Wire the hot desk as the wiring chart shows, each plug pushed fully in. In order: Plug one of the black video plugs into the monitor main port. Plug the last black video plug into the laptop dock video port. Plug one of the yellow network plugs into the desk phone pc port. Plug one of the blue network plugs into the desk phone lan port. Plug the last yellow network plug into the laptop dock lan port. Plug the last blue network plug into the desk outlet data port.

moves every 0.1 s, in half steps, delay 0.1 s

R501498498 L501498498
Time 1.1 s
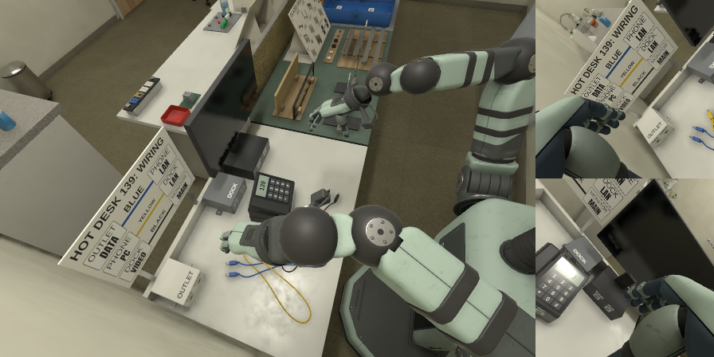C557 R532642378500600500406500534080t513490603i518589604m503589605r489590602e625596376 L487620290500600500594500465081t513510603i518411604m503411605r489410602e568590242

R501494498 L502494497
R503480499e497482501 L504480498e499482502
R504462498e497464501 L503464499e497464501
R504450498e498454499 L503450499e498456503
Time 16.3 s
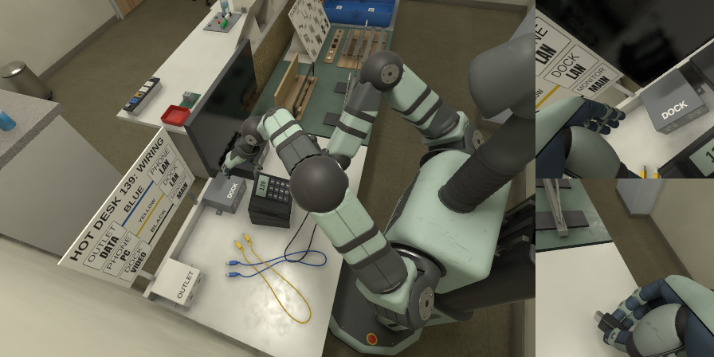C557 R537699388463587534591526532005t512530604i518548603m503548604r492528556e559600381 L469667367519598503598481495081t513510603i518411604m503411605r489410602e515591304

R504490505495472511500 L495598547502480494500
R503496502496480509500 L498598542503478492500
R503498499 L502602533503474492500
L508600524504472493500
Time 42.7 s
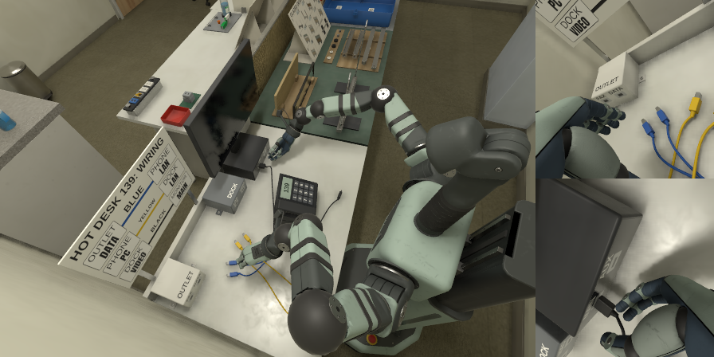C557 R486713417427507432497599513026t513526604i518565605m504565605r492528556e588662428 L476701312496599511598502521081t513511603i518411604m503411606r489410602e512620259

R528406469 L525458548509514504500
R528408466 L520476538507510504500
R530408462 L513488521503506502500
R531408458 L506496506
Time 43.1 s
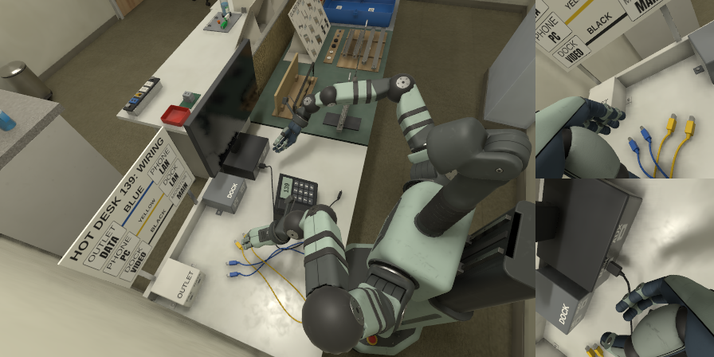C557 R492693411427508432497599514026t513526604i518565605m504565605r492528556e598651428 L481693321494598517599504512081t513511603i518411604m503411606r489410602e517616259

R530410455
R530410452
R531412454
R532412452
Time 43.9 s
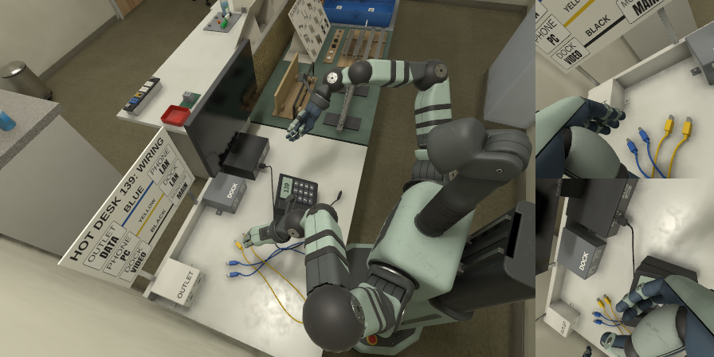C557 R506656392427508432498599514026t513526604i518565605m504565605r492528556e612635421 L481693322494598518599504512081t513511603i518411604m503411606r489410602e518616260

R533414448
R533416448
R533416448
R533420448
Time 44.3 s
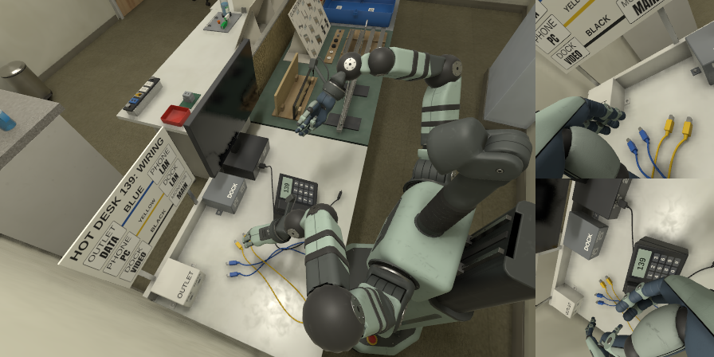C557 R512640382427509432499599514026t513526604i518565605m504565605r492528556e616629415 L481693322494598518599504512081t513511603i518411604m503411606r489410602e518616260

R526434457
R520452470
R511474483
hold
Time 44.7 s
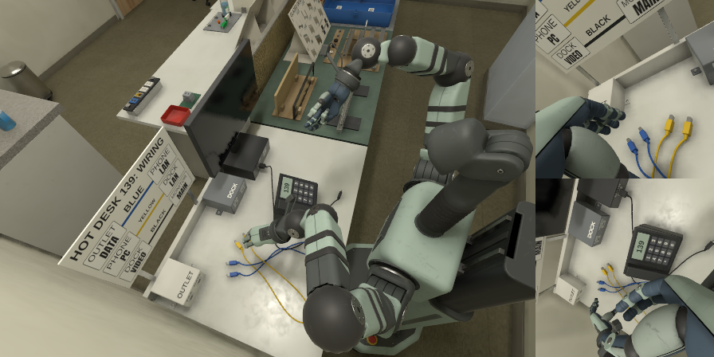C557 R519625373427509432499599514026t513526604i518565605m504565605r492528556e618623409 L481693322494598518599504512081t513511603i518411604m503411606r489410602e518616260

hold
hold
B496499496
B486495484
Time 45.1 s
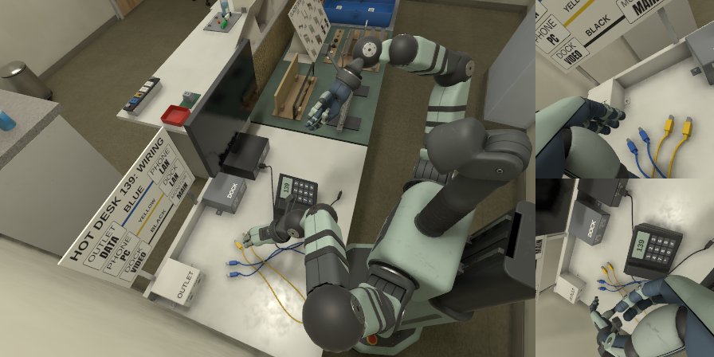C557 R519625373427509432499599514026t513526604i518565605m504565605r492528556e618623409 L481693322494598518599504512081t513511603i518411604m503411606r489410602e518616260

B471490468
B458486455
B450483447
B448483444
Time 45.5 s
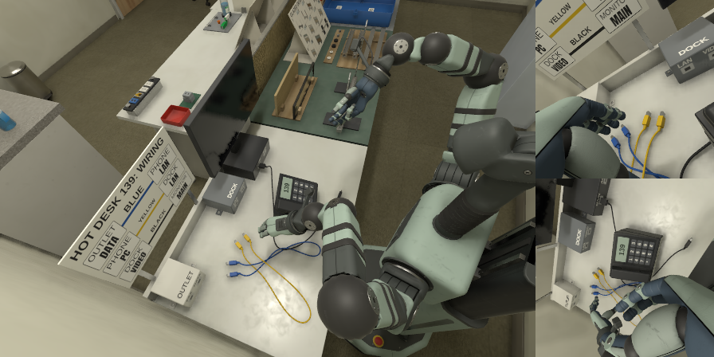C557 R540625377421509440501599514026t513526604i518565605m504565605r492528556e638623404 L497693330496598518600504501081t513511603i518411604m503411606r489410602e525616263

B453485449
B463488460
B478492475
hold
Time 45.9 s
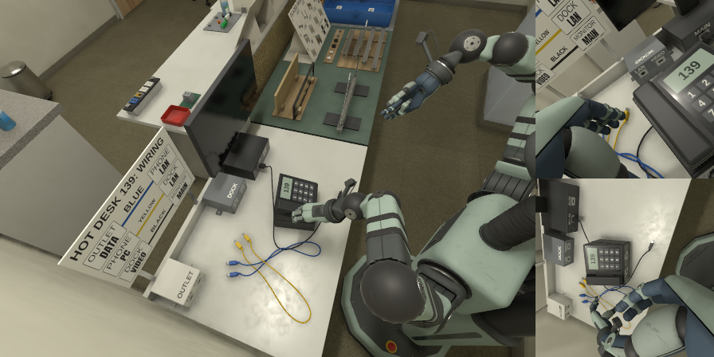C557 R570624378413509451502599514026t513526604i518565605m504565605r492528556e672623391 L521693338498598518599504487081t513511603i518411604m503411606r489410602e540616269

hold
hold
hold
hold
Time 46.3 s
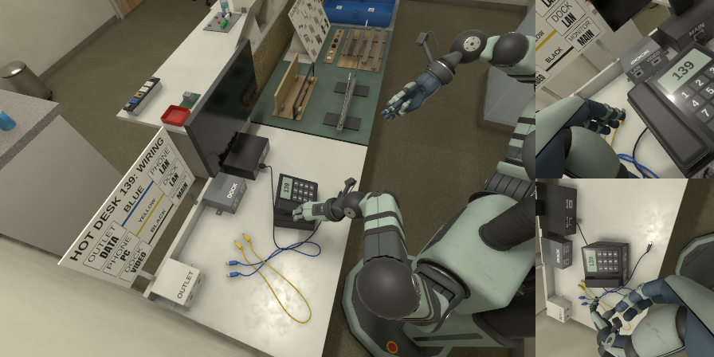C557 R569625379413509452503599513026t513526604i518565605m504565605r492528556e675623389 L520694339499598518599503487081t513511603i518411604m503411606r489410602e541616270

hold
hold
hold
hold
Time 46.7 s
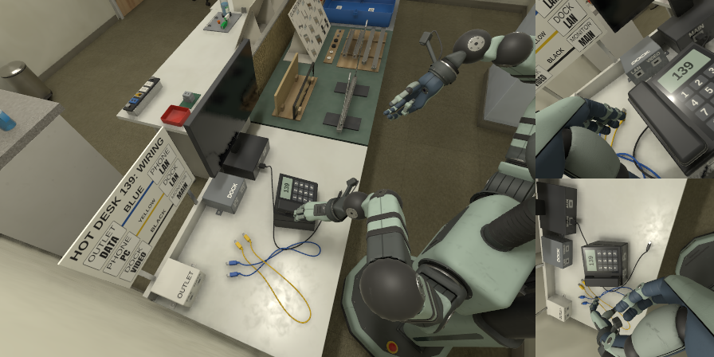C557 R570625379413509452503599514026t513526604i518565605m504565605r492528556e675623389 L521693339499598519599504487081t513511603i518411604m503411606r489410602e541616270

hold
L517492514504504501500
L534490532506510502500
L547494551509514501500e503498538
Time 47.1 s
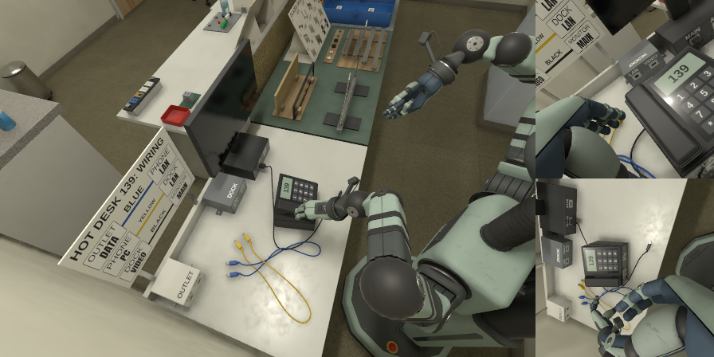C557 R570625379413509452503599514026t513526604i518565605m504565605r492528556e675623389 L523692341499598520599504485081t513511603i518411604m503411606r489410602e542616270

L557504562512516501500e494506552
L559518566512518501500e499506562
L558530561512518501500e508506566
L554542556513516499500
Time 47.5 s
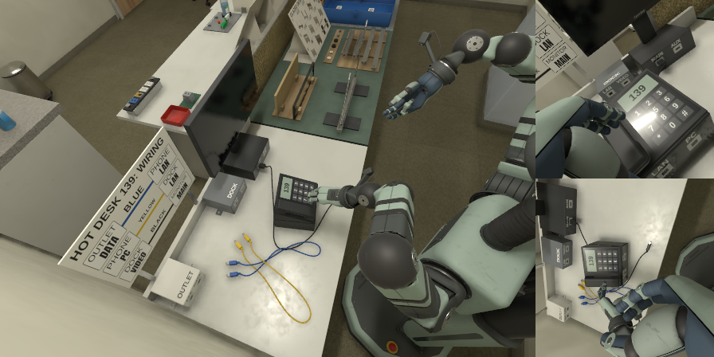C557 R570625379413509452503599514026t513526604i518565605m504565605r492528556e675623389 L534695355501596527596507473081t513511603i518411604m503411606r489410602e542616281

L550554551513516499500
L545564545513518499500
L539572539513518499500
L532578531513518499500
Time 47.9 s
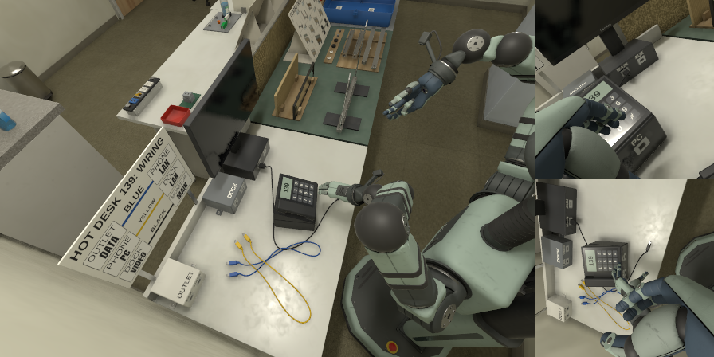C557 R570625379413509452503599514026t513526604i518565605m504565605r492528556e675623389 L545707366505593535592509462081t513511603i518411604m503411606r489410602e544619296

L528578523513520499500
L518562512512518496500
L509542504509514497500
L504518498506508499500
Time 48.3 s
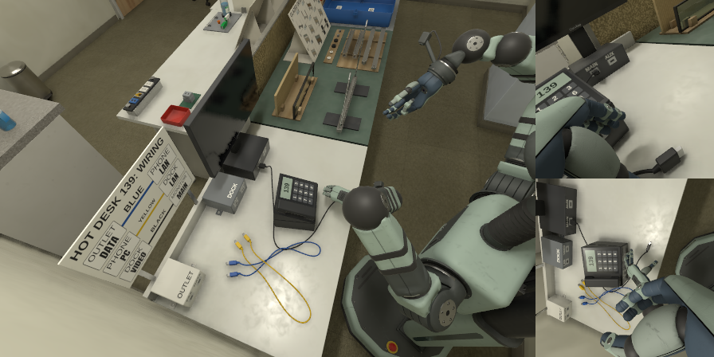C557 R570625379413509452503599514026t513526604i518565605m504565605r492528556e675623389 L550722371512590542586511451081t513511603i518411604m503411606r489410602e542628310

hold
L499498497
hold
Lt500491501i500501500m500506500r500505500
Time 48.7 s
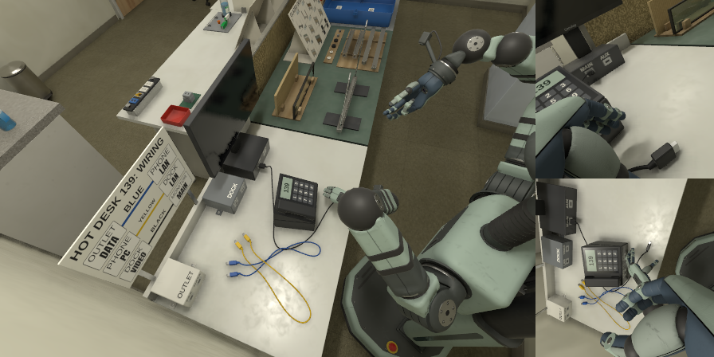C557 R570625379413509452503599514026t513526604i518565605m504565605r492528556e675623389 L550723371513589543585512449081t513511603i518411604m503411606r489410602e540630311

Lt499481502i500504501m500517501r500513502
Lt499469502i500508502m500516501r499517502
Lt500472500i500504501m500516499r497517501
Lm500511499r498516500
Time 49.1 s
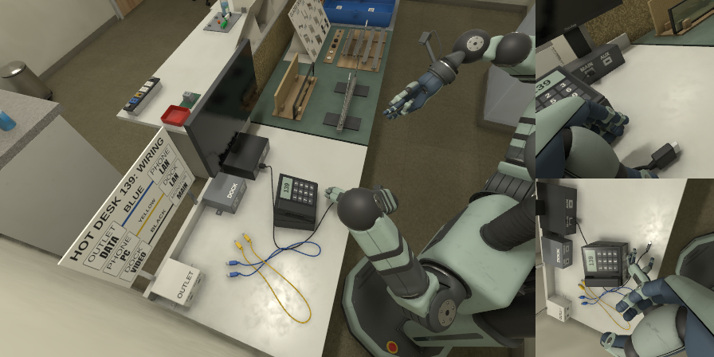C557 R570625379413509452503599514026t513526604i518565605m504565605r492528556e675623389 L550723371513589543585512449051t512488606i518421607m503426606r489425604e540630311

Lr500516498
Lr502515497
Lr502515496
Lr502514495
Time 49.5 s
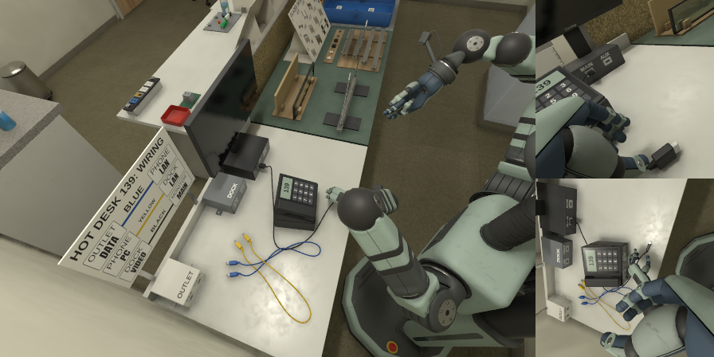C557 R570625379413509452503599514026t513526604i518565605m504565605r492528556e675623389 L550723371513589543585512449033t513475605i518422607m504435605r488442602e540630311

Lr502514494
Lr502513493
Lr501512492
Lr501511491
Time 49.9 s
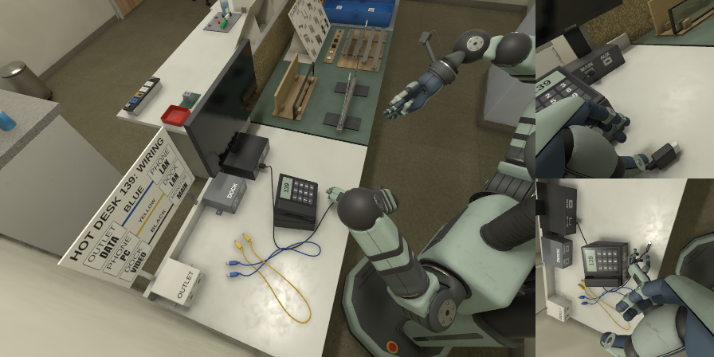C557 R570625379413509452503599514026t513526604i518565605m504565605r492528556e675623389 L550723371513589543585512449033t513474605i518421607m504435605r491462594e540630311

L503500499r501510490
L509508511502494501500r501509489
L516518523502490501500r501508489
L514532522500490500500r501505491
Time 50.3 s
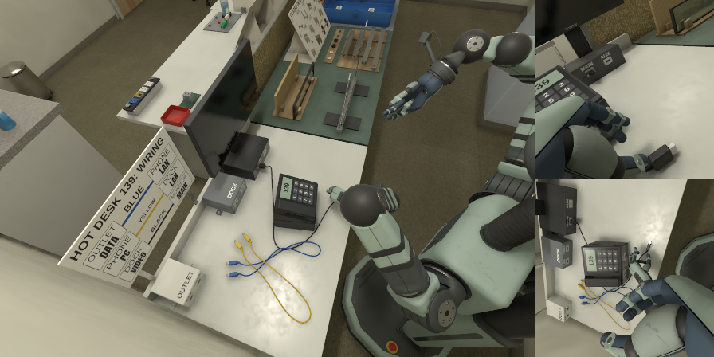C557 R570625379413509452503599514026t513526604i518565605m504565605r492528556e675623389 L551725373512589544586513451033t513474605i518421607m504435605r492475581e542631314

L508542513500492500500r501502493
L502540504r500501494
L499528497r500500495
L501514496r500499495
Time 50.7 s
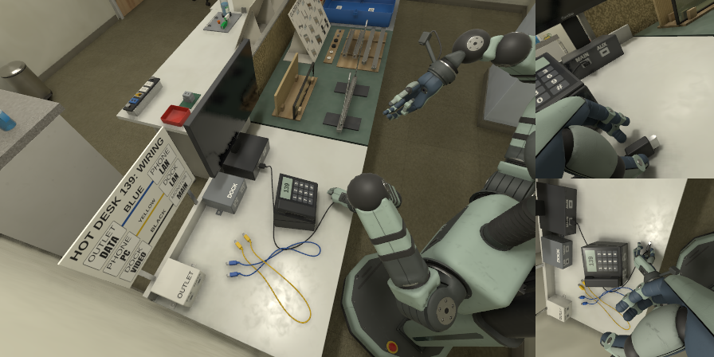C557 R570625379413509452503599514026t513526604i518565605m504565605r492528556e675623389 L553732376510589544588513455033t513474605i518421607m504435605r493478572e548637324

Lr500499496
Lr500499496
Lr500499496
Lt500493500i500493498m500506500r500499496
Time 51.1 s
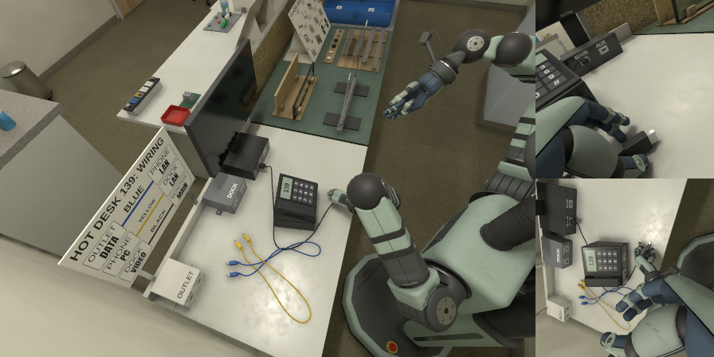C557 R570625379413509452503599514026t513526604i518565605m504565605r492528556e675623389 L553734376510589544588513455033t513474605i518421607m504435605r493477566e548638325

Lt502483496i501500500m499508502r500498496
Li501517502m499510500r500498496
Li502517502m500511498r500498496
Lt501495498i500517501m501513496r499498496
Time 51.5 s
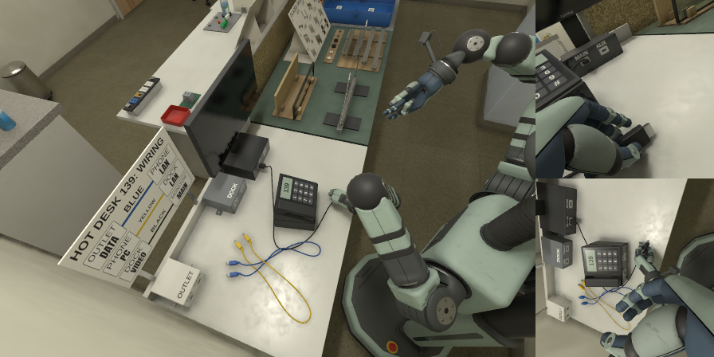C557 R570625379413509452503599514026t513526604i518565605m504565605r492528556e675623389 L553734376510589544588513455012t514460602i519429608m503443607r493475560e548638325

Lt500494497i499516499m501513496r499498496
Lt500490495i499517498m501513495
Lt499485492i499517497m501514493r500499499
Lt498480490i499516496m501514492
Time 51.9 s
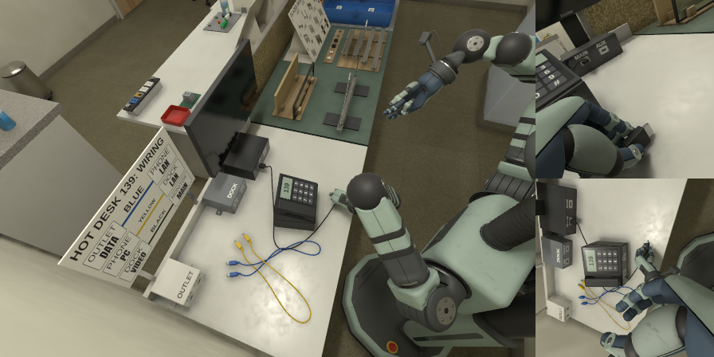C557 R570625379413509452503599514026t513526604i518565605m504565605r492528556e675623389 L553734376510589544588513455006t515465603i519443608m503449605r492473556e548638325

Lt498475487i498516496m501514492
Lt498471485i498516496
hold
hold
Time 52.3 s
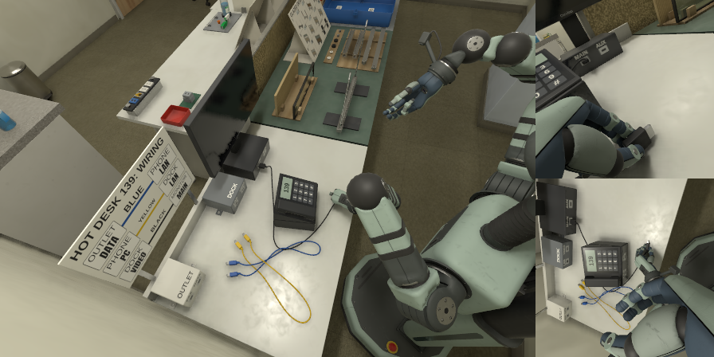C557 R570625379413509452503599514026t513526604i518565605m504565605r492528556e675623389 L553734376510589544588513455005t514464604i518445608m505449605r492472556e548638325

hold
L499482497500498500500
L498466496500496500500
L495450489501496498500
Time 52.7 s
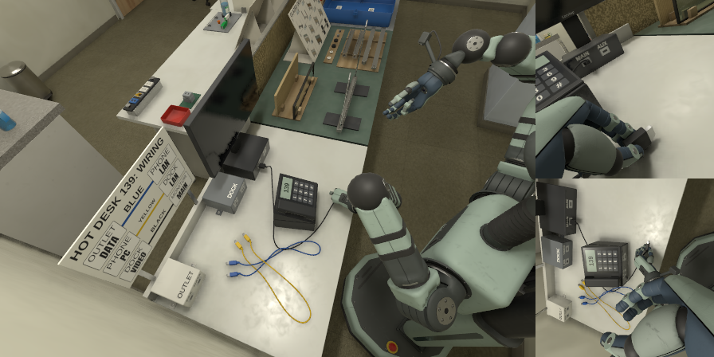C557 R570625379413509452503599514026t513526604i518565605m504565605r492528556e675623389 L552732376509589544589513456005t513464604i518445608m505448605r492472556e548637325

L491444484501496498500
L491452484500494500500
L493466488500494500500
L497482493
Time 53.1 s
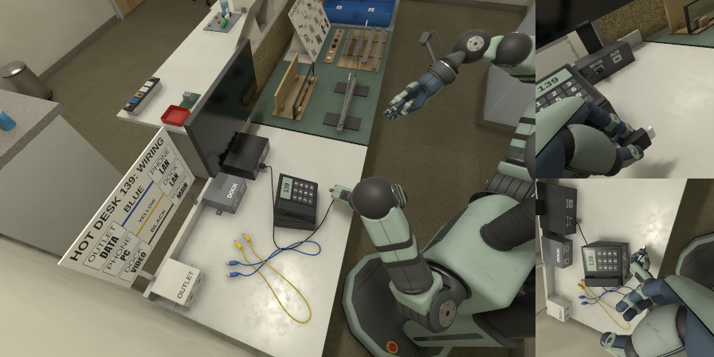C557 R570625379413509452503599514026t513526604i518565605m504565605r492528556e675623389 L551721373508589545591512459005t513464604i518445608m505448605r492472556e548629317

hold
hold
hold
L497486491498494492500
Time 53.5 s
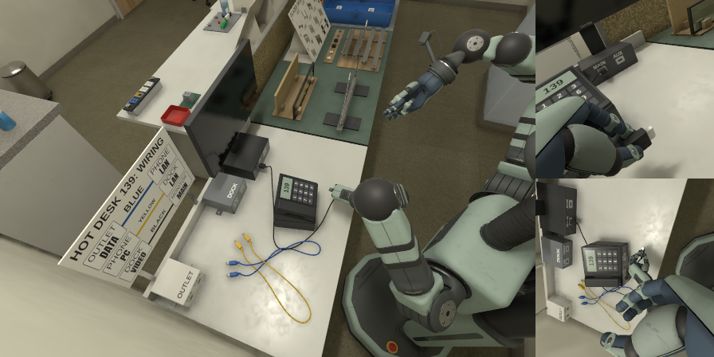C557 R570625379413509452503599514026t513526604i518565605m504565605r492528556e675623389 L551720373508589545591512460005t513464604i518445608m505448605r492472556e548627315

L493472481497488483500
L486460474497484476500
L484452470497482472500
L482448466499478470500
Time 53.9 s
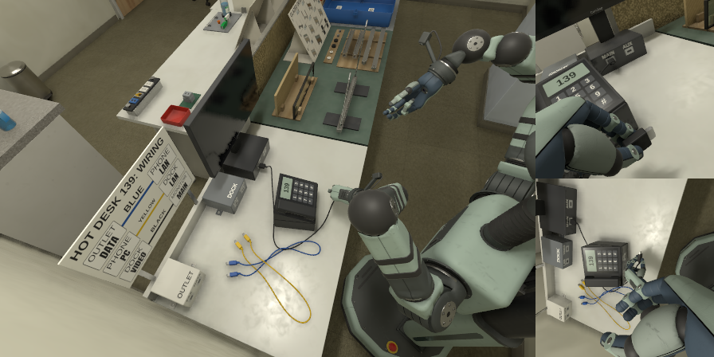C557 R570625379413509452502599514026t513526604i518565605m504565605r492528556e675623389 L549714369516588544595499469005t513464604i518446608m505448605r492472556e544624306

L479448464499478470500
L475446462496476471500
L469442460496476471500
L461440454496476471500
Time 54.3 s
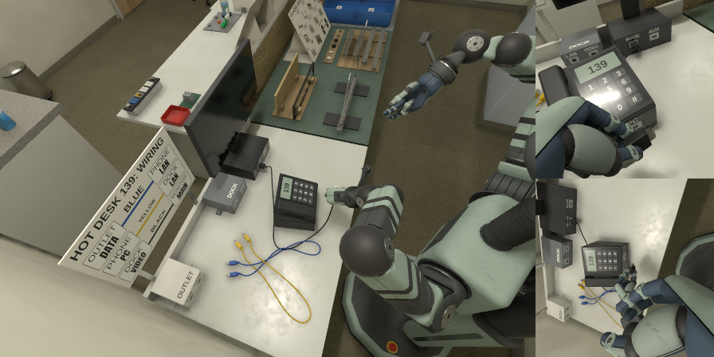C557 R570625379413509452503599514026t513526604i518565605m504565605r492528556e675623389 L544702362527584546596477486005t512464604i518446608m505447605r492472556e536621287

L453440449495476472500
L443442445495476475500e474522420
L439446444493478478500e469534435
L433450445493478478500e475532447
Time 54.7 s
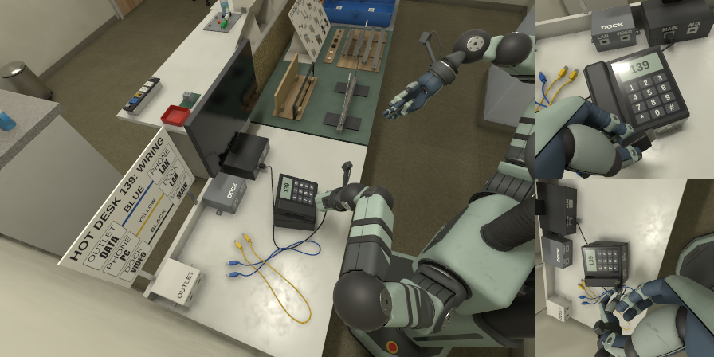C557 R570625379413509452502599514026t513526604i518565605m504565605r492528556e675623389 L533689351535579550591458504005t511464604i518446608m506447605r492472556e531624267

L429454447493476481500e491520456
L424462451497474483500e502508465
L422470455500470486500
L422480462503466488500
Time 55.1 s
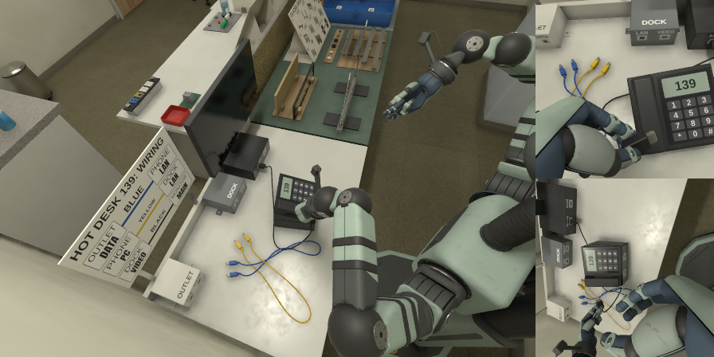C557 R570625379413509452503599514026t513526604i518565605m504565605r492528556e675623389 L518680340537576554581445521004t509464603i518447608m506446606r492472556e528629256

L425490471505464489500
L429500481508464491500
L433508488509464494500
L436516495509464494500
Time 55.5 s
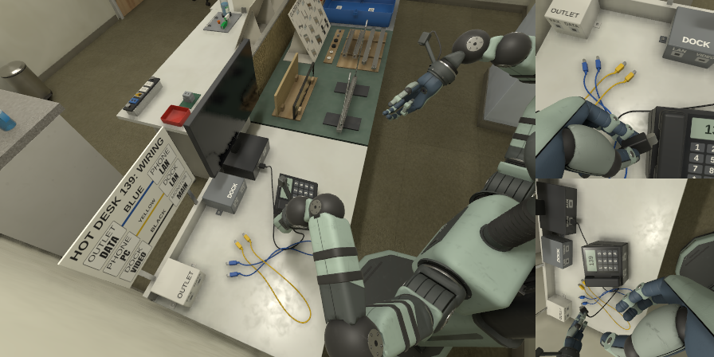C557 R570625379413509452503599514026t513526604i518565605m504565605r492528556e675623389 L501679335527570566568438538004t508464603i518448608m506446606r492472556e527632252

L440522500508464491500
L438530509509466490500
L439538519509468487500
L439548529511470481500
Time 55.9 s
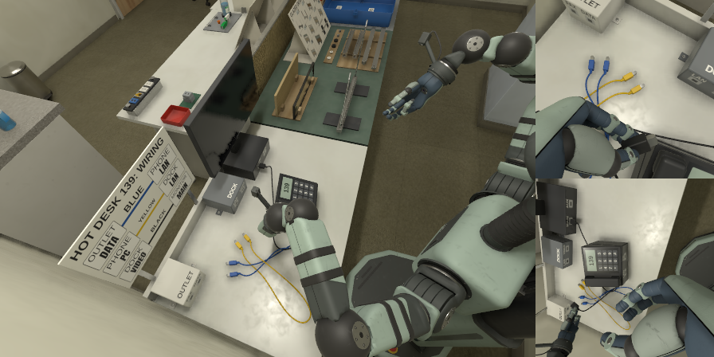C557 R570625379413509452503599514026t513526604i518565605m504565605r492528556e675623389 L487684336514563576552430549004t507464603i518448608m506446606r492472556e523635254

L444554537515472478500
L448562545517476478500
L456566550520480477500
L469566554526482479500
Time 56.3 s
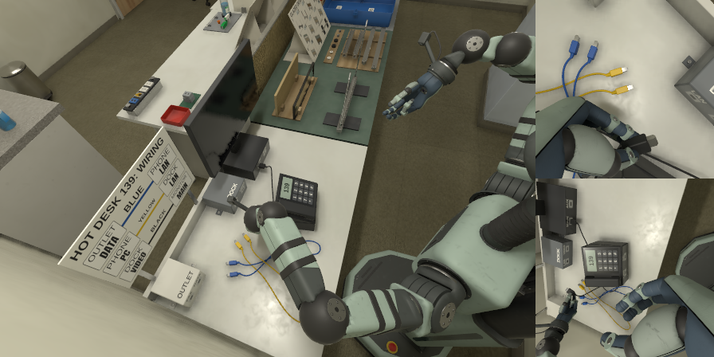C557 R570625379413509452503599514026t513526604i518565605m504565605r492528556e675623389 L474697345508553584529418549004t507464603i518448608m506446606r492472556e517642262

L480564554528484483500
L490562554531484487500
L499558552533482491500
L507554551533480491500
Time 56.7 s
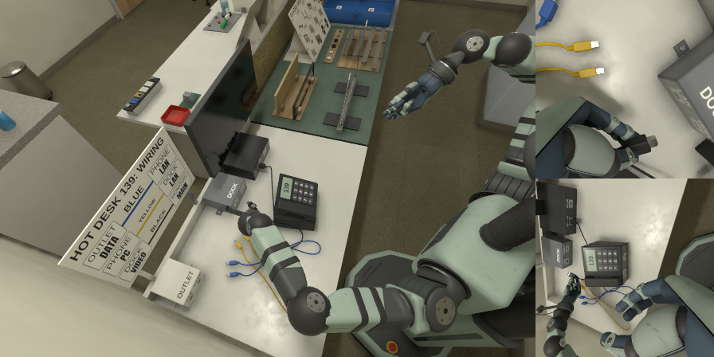C557 R570625379413509452503599514026t513526604i518565605m504565605r492528556e676623389 L469710357502534594513407533004t507463603i518448608m506445606r492472556e511653266

L512548549532480492500
L514538541526484494500
L513524528519488496500
L508512513
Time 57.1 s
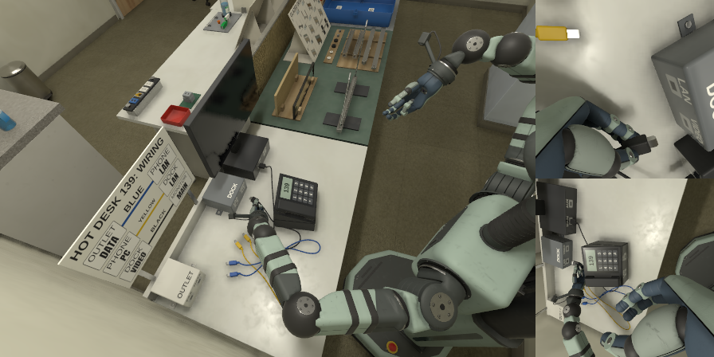C557 R570625379413509452503599514026t513526604i518565605m504565605r492528556e676623389 L470720367491514599505401515004t507463603i518448608m506445606r492472556e508664265

L504502505504498501500
hold
hold
hold
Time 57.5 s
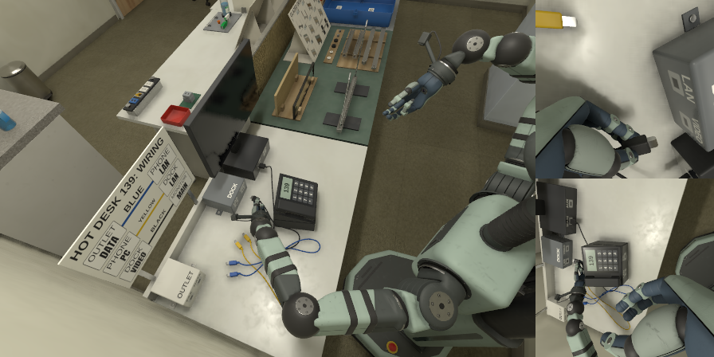C557 R570625378413509452503599514026t513526604i518565605m504565605r492528556e675623389 L471721368489511599504401512004t506463603i518449608m506445606r492472556e507667265

hold
hold
L504498501
hold
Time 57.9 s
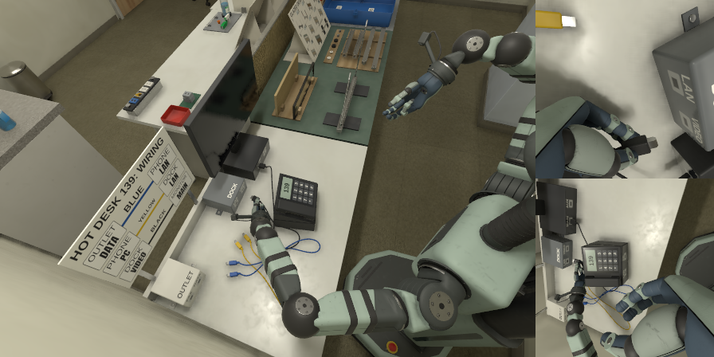C557 R570625379413509452503599514026t513526604i518565605m504565605r492528556e675623389 L471721368489511599504401512004t506463603i518449608m506445606r492472556e507666265

hold
hold
hold
hold
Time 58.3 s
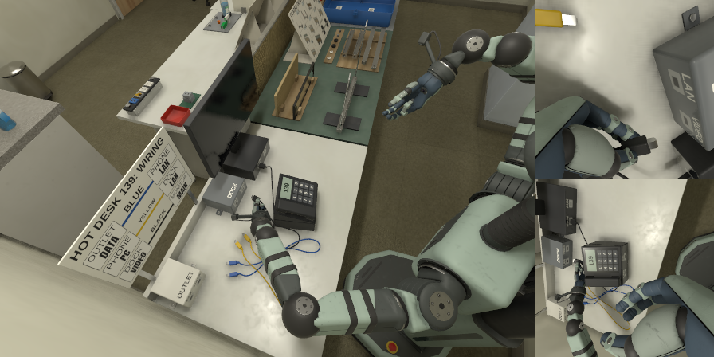C557 R570625379413509452503599514026t513526604i518565605m504565605r492528556e675623389 L471721368489511599504401512003t506463603i518449608m506445606r492472556e507666265

hold
hold
hold
hold
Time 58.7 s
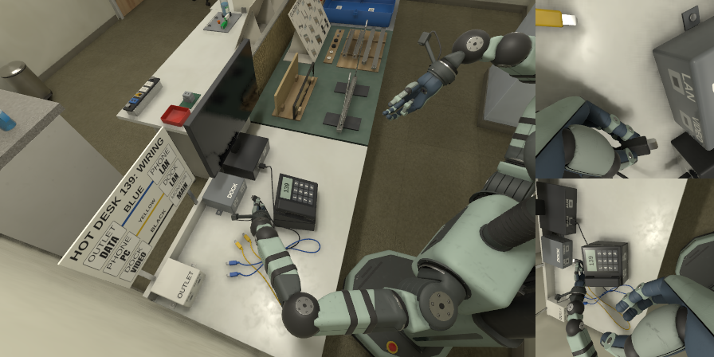C557 R570625379413509452503599514026t513526604i518565605m504565605r492528556e675623389 L471721368489511599504401512003t505463603i518449608m506445606r492472556e507666265

hold
hold
hold
hold
